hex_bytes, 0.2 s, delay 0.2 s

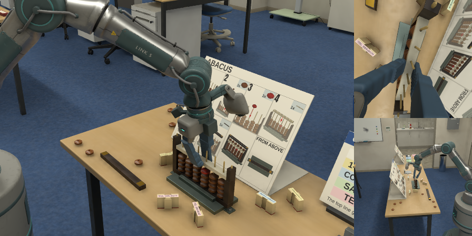R 83 603 967, 14 98 12, 76 -18 62, 19. Base. Camera 709, 1 45 89, 100 -1 0

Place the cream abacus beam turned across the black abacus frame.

800800800800800800AE8800800800
